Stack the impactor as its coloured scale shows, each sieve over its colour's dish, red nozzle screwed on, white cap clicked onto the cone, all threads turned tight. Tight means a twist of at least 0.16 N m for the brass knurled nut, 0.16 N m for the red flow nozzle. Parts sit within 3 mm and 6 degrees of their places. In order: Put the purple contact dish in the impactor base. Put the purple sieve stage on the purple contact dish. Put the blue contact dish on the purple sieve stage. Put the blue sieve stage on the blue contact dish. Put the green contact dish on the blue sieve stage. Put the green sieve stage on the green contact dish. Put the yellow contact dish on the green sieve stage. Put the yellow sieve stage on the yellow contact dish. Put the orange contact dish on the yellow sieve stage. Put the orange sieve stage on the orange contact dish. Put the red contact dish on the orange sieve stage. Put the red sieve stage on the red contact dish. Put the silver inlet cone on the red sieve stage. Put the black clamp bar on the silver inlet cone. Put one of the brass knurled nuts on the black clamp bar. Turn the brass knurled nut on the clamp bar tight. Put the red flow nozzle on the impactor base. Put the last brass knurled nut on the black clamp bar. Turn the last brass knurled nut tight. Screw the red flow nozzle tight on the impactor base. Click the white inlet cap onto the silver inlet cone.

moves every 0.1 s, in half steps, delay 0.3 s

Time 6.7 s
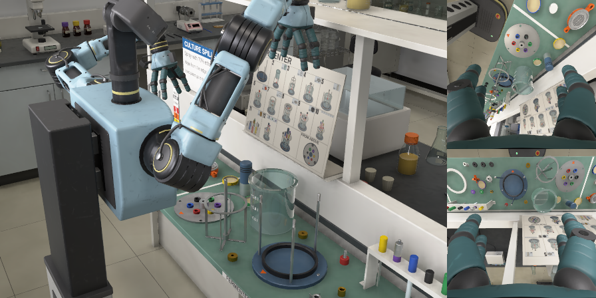C524 R543588585500600500449500586112t519434631i519566631m481566631r481434631e510564523 L459640672524594476545511588112t519566631i519434631m481434631r481566631e380615657

Re501500501 L544520482516454527500e558480521
L534510489521456524500e548470514
L524506496523460520500e541466510
L516502499521466516500e531470506
L510500501517474511500e523472503
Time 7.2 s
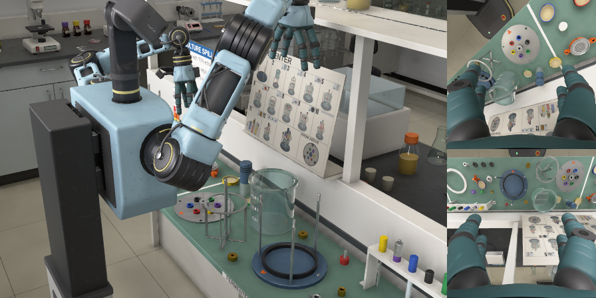C524 R543588585500600500449500586112t519434631i519566631m481566631r481434631e510563522 L472649667510598483508516598112t519566631i519434631m481434631r481566631e394616664

L504498501513482507500
L503498500508490503500
hold
L500498497503498500500
hold
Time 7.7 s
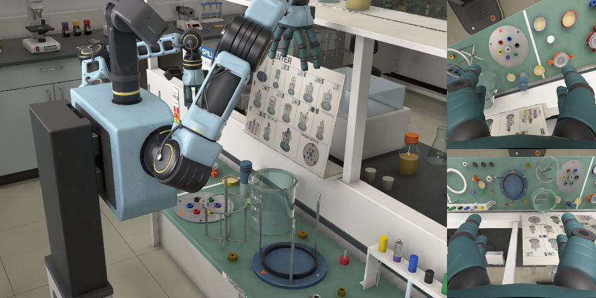C524 R543588585500600500449500586112t519434631i519566631m481566631r481434631e510564523 L476650667501600498483502599112t519566631i519434631m481434631r481566631e400610665

hold
hold
hold
L499498496
L497496494
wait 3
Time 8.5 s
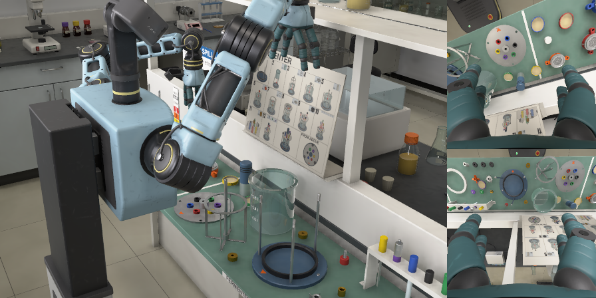C524 R543588585500600500449500586112t519434631i519566631m481566631r481434631e510564523 L476649667500600500481500598112t519566631i519434631m481434631r481566631e401610665

hold
R504504493
R523520486500500503500
R551548472497498506500
R582584455496496510500e566530465
R609624433494492511500e592548445
R623662413496490513500e607568423
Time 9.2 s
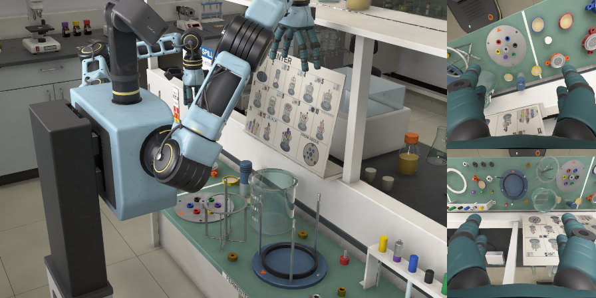C524 R544588584499600500449500586112t519434631i519566631m481566631r481434631e510564522 L476649667500600500481500598112t519566631i519434631m481434631r481566631e401610665

R626698394496484513500e612590405
R613726378497480511500e607610389
R593744364500476508500e593626375
R501500504500498500500
hold
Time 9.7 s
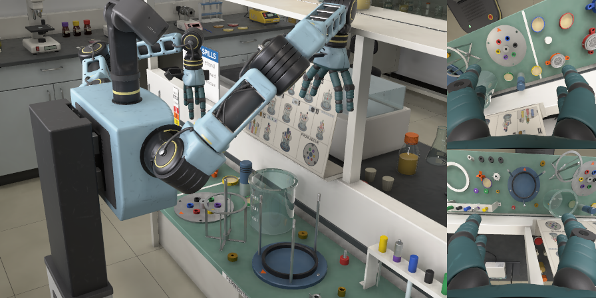C524 R565615571491600496445498583112t519434631i519566631m481566631r481434631e528574510 L476649667500600500481500598112t519566631i519434631m481434631r481566631e401610665

hold
hold
hold
R490500484t500507500i500493500m500493500r500507500
R479500468501498499500t500512500i500488500m500488500r500512500
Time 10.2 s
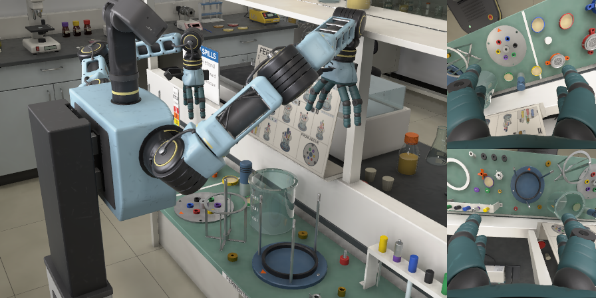C524 R566618569490599496443498582112t519434631i519566631m481566631r481434631e530576509 L476649667500600500481500598112t519566631i519434631m481434631r481566631e401610665

R463502438503478500500t500511500i500489500m500489500r500511500
R450506414506456500500t500511500i500489500m500489500r500511500
R450518394507432501500t500511500i500489500m500489500r500511500
R460532390508418503500t500511500i500489500m500489500r500511500
R479548397508408503500t500505500i500495500m500495500r500505500
R497560407507404501500t500508500i500487500m500487500r500513500
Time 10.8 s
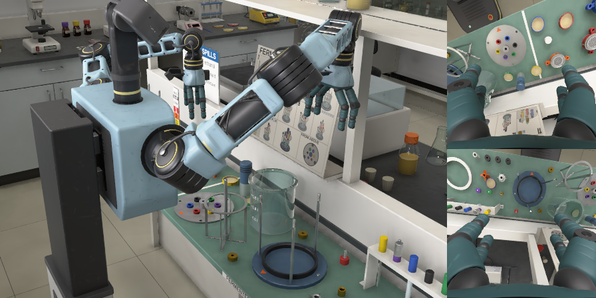C524 R563619564491600496438497578093t519446631i519555632m481555632r481445632e529574497 L476649668500600500481500598112t519566631i519434631m481434631r481566631e401610665

R510566419507404501500t500503500i500497500m500497500r500503500
R517568426506404500500t500501500i500499500m500499500r500501500e506554435
R520568432506404500500t500499499i500501499m500501499r500499499e504552445
R521566436506404500500e501550450
R523564438506404500500
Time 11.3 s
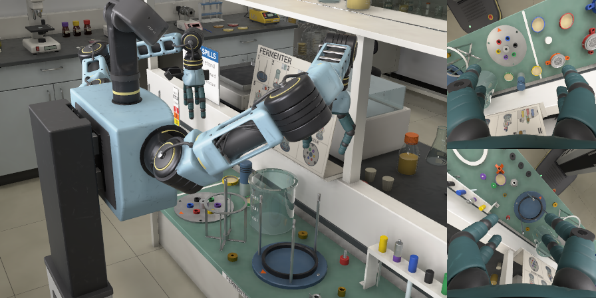C524 R558628542493600498403493523064t519460631i519540632m481540632r481460632e531583474 L476649667500600500481500598112t519566631i519434631m481434631r481566631e401610665

R523566441506404500500
R521566442506406500500
R520568446506404500500
R518570450504404499500
R515572453504404499500
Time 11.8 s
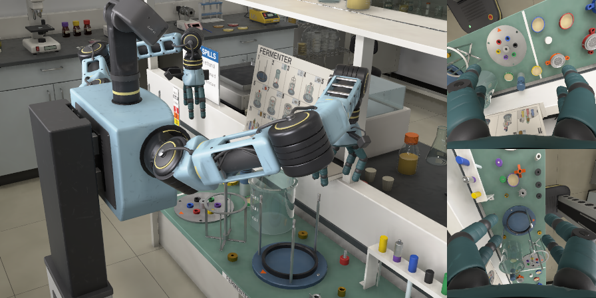C524 R563642529494600498411494456066t519459631i519541631m481541631r481459631e531594462 L476649667500600500481500598112t519566631i519434631m481434631r481566631e401610665

R514576460506404497500
R513580465504404499500e493550476
R511584472504404499500
R508588477503406497500
R506592483503404497500
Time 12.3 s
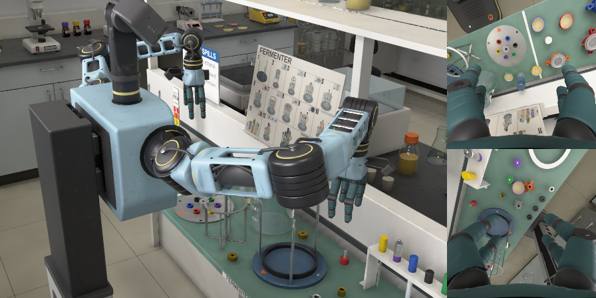C524 R567657519495600498459496409066t519459631i519541631m481541631r481459631e529605455 L476649667500600500481500598112t519566631i519434631m481434631r481566631e401610665

R503596486503404497500
R501600490504404499500
R501604490504404499500
R500614492503404497500
R501622493503408497500e514530511
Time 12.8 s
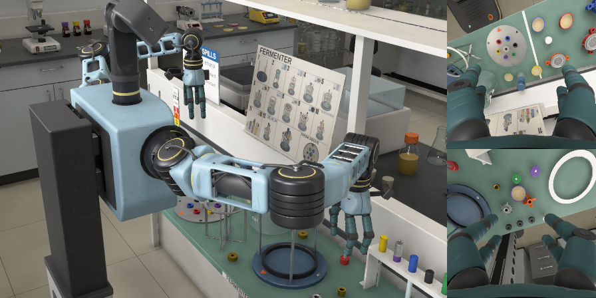C524 R570676514497600498526499404066t519459631i519541631m481541631r481459631e529612452 L476649667500600500481500598112t519566631i519434631m481434631r481566631e401610665

R500626494503422497500
R500624494503440497500
R499602496503464497500e517530523 Le504500501
R499574499e513528518
R497542500e507516510
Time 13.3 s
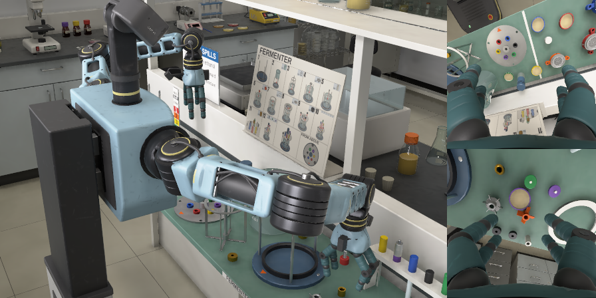C524 R570700513499600499580500440066t519459631i519541631m481541631r481459631e531618454 L476649667500600500481500598112t519566631i519434631m481434631r481566631e401610665

hold
hold
hold
hold
hold
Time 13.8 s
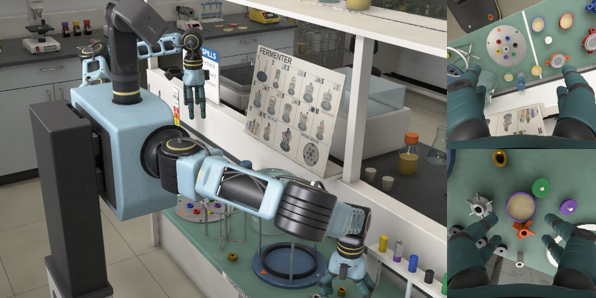C524 R570715513500600500589500454066t519459631i519541631m481541631r481459631e533622457 L476649667500600500481500598112t519566631i519434631m481434631r481566631e401610665

R499498499
hold
R497498497
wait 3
R500506500
R500514500
R500526500
R499536499
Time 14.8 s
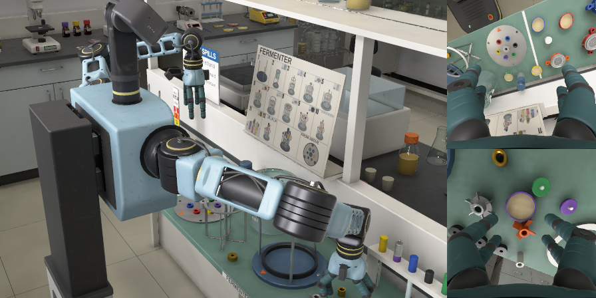C524 R570715512500600500588500453066t519459631i519541631m481541631r481459631e533622457 L476649667500600500481500598112t519566631i519434631m481434631r481566631e401610665

R499544499
R497546500
R497538500500500500500
R497528500
R499516499
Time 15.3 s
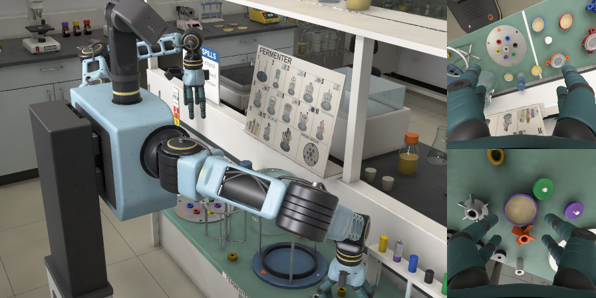C524 R571721513500600500588500453066t519459631i519541631m481541631r481459631e535624459 L476649667500600500481500598112t519566631i519434631m481434631r481566631e401610665

R499508499
hold
hold
hold
R499500499t500506500i500495500m500495500r500505500
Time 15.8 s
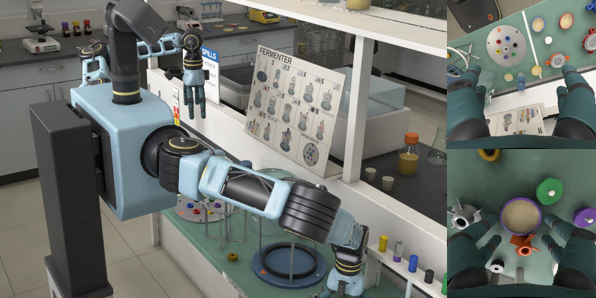C524 R570727513500600500588500453066t519459631i519541631m481541631r481459631e536626462 L476649667500600500481500598112t519566631i519434631m481434631r481566631e401610665

hold
Ri500495500m500495500r500505500
hold
R497500500t500507500i500489499m500489499r500511499
Rt500514498i500479496m500480496r500520496
Rt500517497i500474494m500476494r500524494
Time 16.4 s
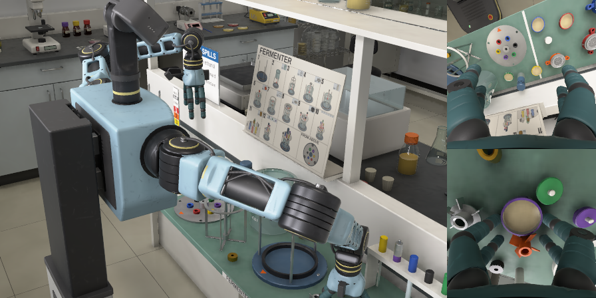C524 R571727513500600500588500453056t519464631i519537631m481536631r481464631e536626462 L476649667500600500481500598112t519566631i519434631m481434631r481566631e401610665

Rt500512498i500480496m500488497r500512497
Rt500508499i500486498m500498500r500500501
Rt500505499i500490499m500503501r500496501
R499498504t500503500i500493500m500505502r500494502
R499494507t500502500i500495500m500506501r500493501
R499490507t500502500i500496500m500505501
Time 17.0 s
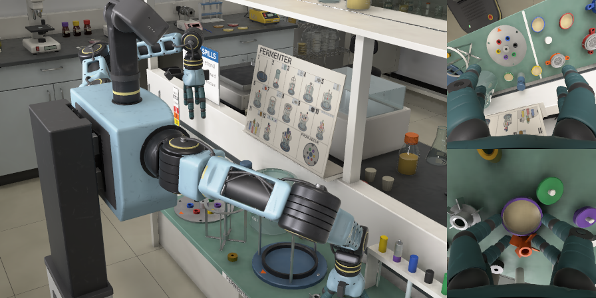C524 R570727513500600500588500453052t519466631i519535631m481525629r481476630e536626462 L476649667500600500481500598112t519566631i519434631m481434631r481566631e401610665

R500484506t500501500i500497500r500495500
R499474501i500498500m500503500r500496500
R499458501t500501500m500503500
R496426507t500503500i500495499m500499500r500501500
R493396516t500505500i500491499m500495500r500505500
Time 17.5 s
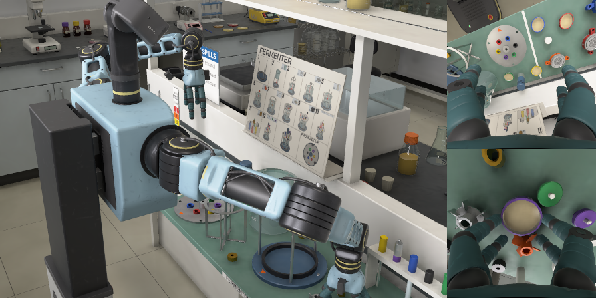C524 R570726514500600500588500453055t519465631i519536631m481531631r481469631e536626462 L476649667500600500481500598112t519566631i519434631m481434631r481566631e401610665

R485372535t500507499i500489498m500491499r500508499
R475360554i500490499m500494499r500506499
R466360574t500507499m500496499e509462514
R462364589t500506499i500492499m500501500r500499500e521458532
R459368598t500505500i500493500m500503501r500497501e530456549
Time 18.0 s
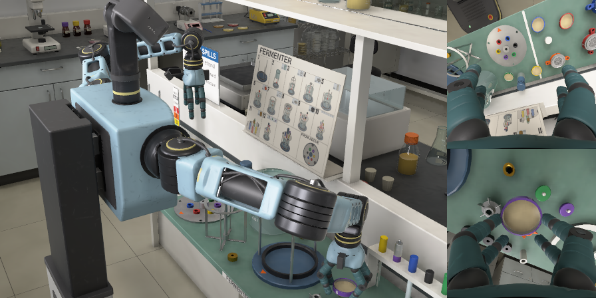C524 R569708517500600500588500453053t519466631i519535631m481527630r481472630e534622457 L476649667500600500481500598112t519566631i519434631m481434631r481566631e401610665

R456370600t500504500i500494500m500504501r500496501e531450559
R456370600499502501500t500503500i500495500m500504501
R455370602499506501500r500497500
R455370602501508501500i500495499m500502500
R455374605501510501500t500502500i500496499m500502500r500498500
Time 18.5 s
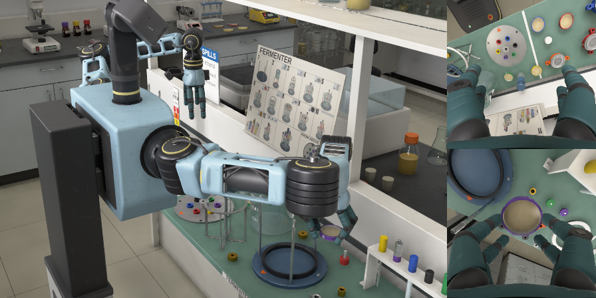C524 R562680536500600500588500453054t519466631i519536631m481528631r481471631e537613463 L476649667500600500481500598112t519566631i519434631m481434631r481566631e401610665

R449390613501512501500
R444408625500514500500r500499500
R439438637500514500500i500496500m500501500e504452634
R437464646501514501500e496462643
R438488642501512501500
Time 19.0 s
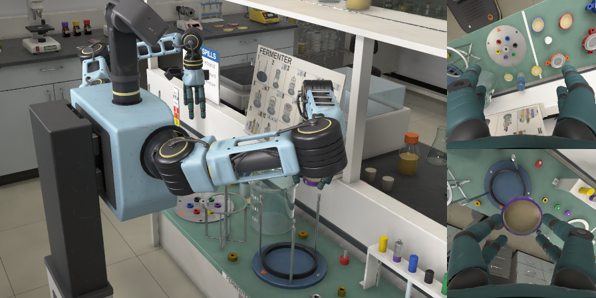C524 R552655558500600499585500448054t519466631i519536631m481531631r481469631e542602480 L476649667500600500481500598112t519566631i519434631m481434631r481566631e401610665

R444502630503510500500t500503500i500495500m500499500r500501500
R456514598t500504500i500494500
R470520564m500498500
R486516531m500499500
Rt500503499i500495499
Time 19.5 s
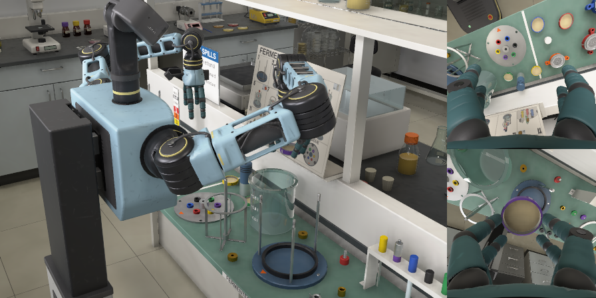C524 R540649587499600499580500440054t519466631i519536631m481531631r481469631e541595508 L476649667500600500481500598112t519566631i519434631m481434631r481566631e401610665

Rm500501500r500499501
Rt500502500
Ri500496500r500499500
Rm500501500
hold
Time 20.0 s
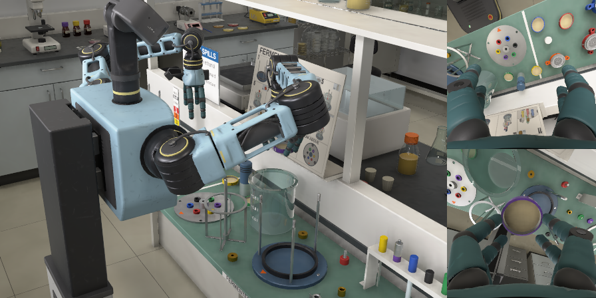C524 R538651593500600500580500440054t519466631i519536631m481531631r481469631e539596517 L476649667500600500481500598112t519566631i519434631m481434631r481566631e401610665

hold
R500500494
Ri500495500r500501500
R500500494t500503500m500499500
hold
hold
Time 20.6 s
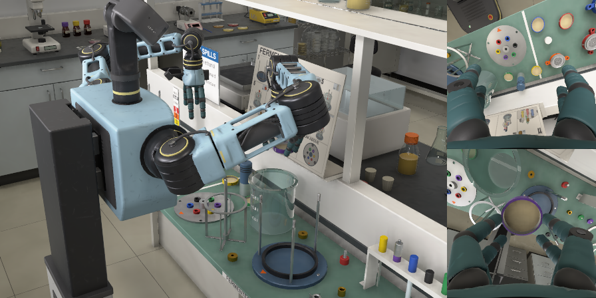C524 R538651593500600500580500440055t519466631i519536631m481531631r481468631e540596517 L476649667500600500481500598112t519566631i519434631m481434631r481566631e401610665

Rm500501500 B500501500
Rr500499500 B500504500
Ri500496499 B500508500
B500513500
B500517500
Rt500502499i500496500 B500521501
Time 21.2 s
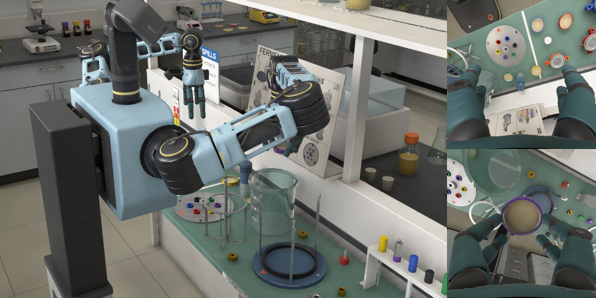C524 R537651594500600500580500440054t519466632i519536632m481532631r481469631e539596517 L475649668500600500481500598112t519566631i519434631m481434631r481566631e400610666

B500525501
B500530501
Rt500503500i500494500m500499500r500501500 B500534500
Rt500504500i500493500m500498500r500502500 B500537500
Ri500493499 B500541501
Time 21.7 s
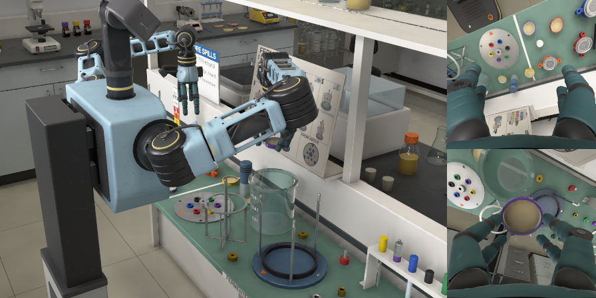C524 R532651603500600500580500440055t519466631i519536631m481532631r481468631e535596525 L470649677500600500481500598112t519566631i519434631m481434631r481566631e395610674

Ri500494499 B499545501
Ri500495499 B499548501
Rt500503500m500501500r500499500 B500550501
Ri500496500 B500553501
B500556501
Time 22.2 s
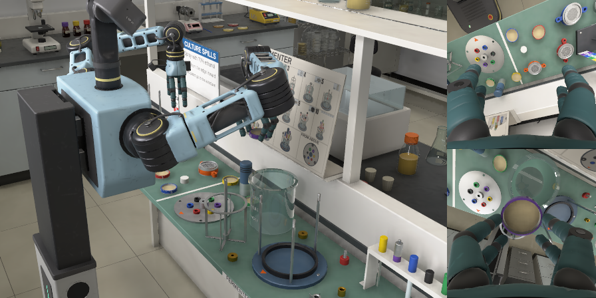C524 R521651622500600500580500440054t519466631i519536631m481530631r481470631e524596543 L459649696500600500481500598112t519566631i519434631m481434631r481566631e385610691

Rm500501500r500499500 B499559501
Rt500502500m500501500r500499500 B499561501
B499563501
B500564501
B500565502
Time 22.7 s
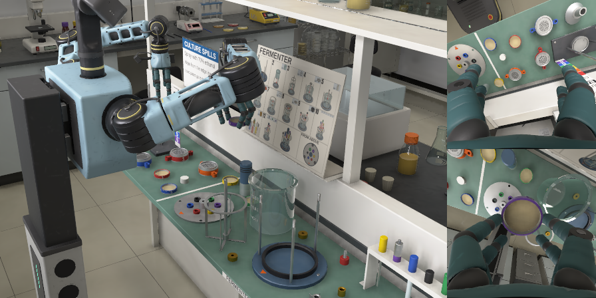C524 R505651647500600500580500440054t519466631i519536631m481531631r481469631e509596568 L443649721500600500481500598112t519566631i519434631m481434631r481566631e369610716

B500567502
Rt500503499 B500568501
R497498497 B500568501
B499568501
B499568501
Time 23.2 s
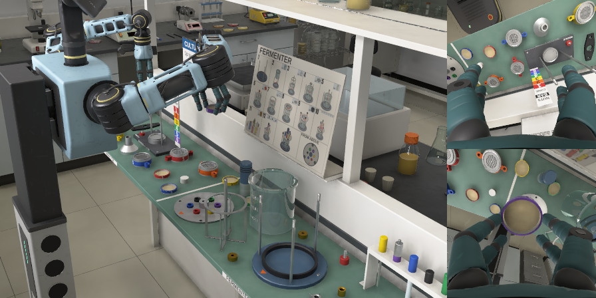C524 R487651677500600500581500441054t519466631i519536631m481532631r481469631e492596598 L424649751500600500480500598112t519566631i519434631m481434631r481566631e351610745

B499567501
B500567502
B500566502
B500565501
B499563501
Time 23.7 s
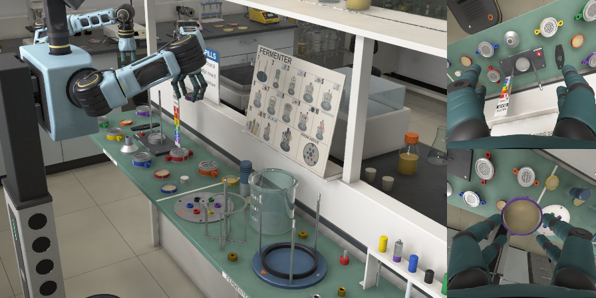C524 R468651708500600500581500441054t519466631i519536631m481532631r481469631e473596628 L405649781500600500480500598112t519566631i519434631m481434631r481566631e332610775

B499562501
B500559501
B500557501
B500554501
B499552501
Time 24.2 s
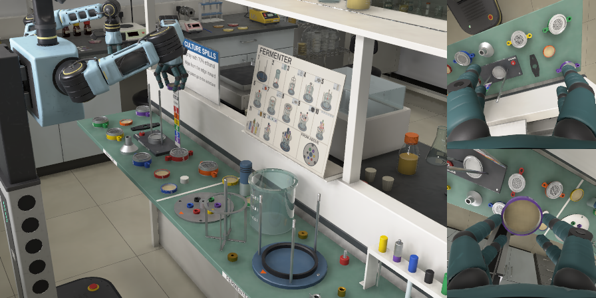C524 R450651737500600500581500441054t519466631i519536631m481532631r481469631e455596658 L386649810500600500479500598112t519566631i519434631m481434631r481566631e313610804

B500549501
B500546501
B500542501
B499539501
B500535500
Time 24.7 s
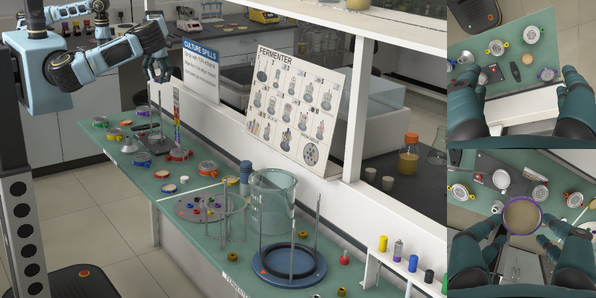C524 R435651761500600500581500442054t519466631i519536631m481532631r481469631e440596682 L371649834500600500479500598112t519566631i519434631m481434631r481566631e298610828

B500531500
B500527501
B500523501
B500518500
B500514500
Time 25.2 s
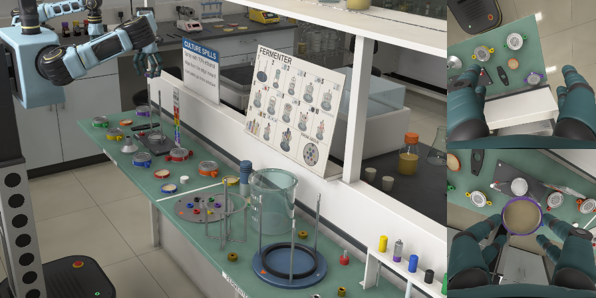C524 R425651778500600500581500442054t519466631i519536631m481532631r481468631e430596699 L361649850500600500479500598112t519566631i519434631m481434631r481566631e287610845

B500510500
B500506500
hold
hold
hold
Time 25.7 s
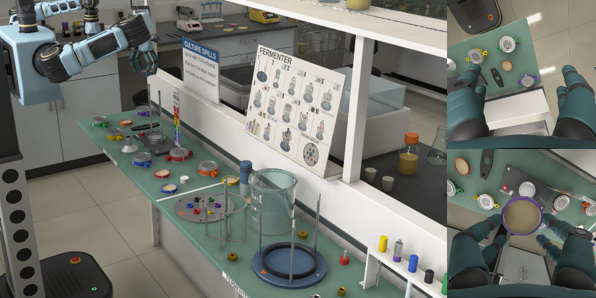C524 R420651784500600500581500442054t519466631i519536631m481532631r481468631e425596707 L356649857500600500479500598112t519566631i519434631m481434631r481566631e282610852

R501504496500508500500t500504500i500493499m500498500r500502500
R503508497500520500500t500509499i500485497m500490498r500510498
R507516496500538500500t500515497i500476494m500481495r500519495
R511520494500554500500t500519496i500471492m500478493r500522493
R514526494500570500500m500484495r500516495
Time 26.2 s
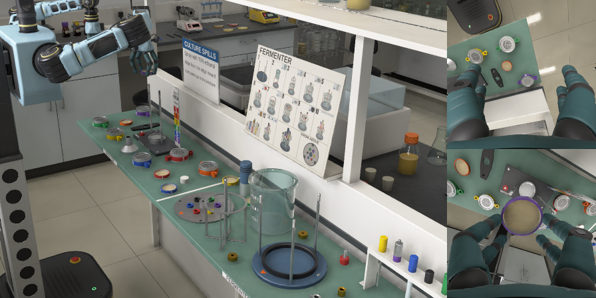C524 R421652784500600500580500440054t519466631i519536631m481531631r481469631e424596708 L356649857500600500479500598112t519566631i519434631m481434631r481566631e281610853

R514528494501580499500t500516497i500474494m500495499r500505499
R513528496501580499500t500513498i500479496m500505503r500495503
R511528494501572499500t500509499i500484498m500511504r500489504
R507524496500556500500t500507500i500488499m500513504r500487504
R504522496500540500500t500506500i500490499m500512503r500488503
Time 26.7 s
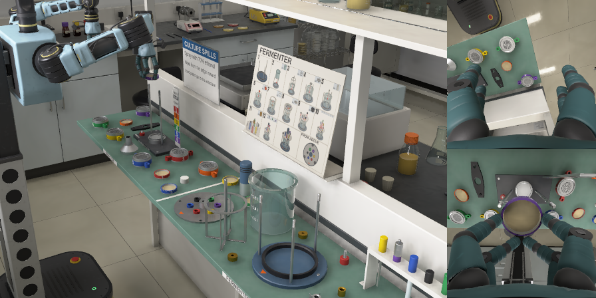C524 R423657784500600500547500412052t519467631i519535631m481510626r481490625e425597708 L356649857500600500479500598112t519566631i519434631m481434631r481566631e281610853

R501514496500522500500
Rt500509499i500486498m500500499r500500499
Rt500513497i500480496m500492497r500508497
Rt500516496i500476494m500487496r500513496
Rt500515497
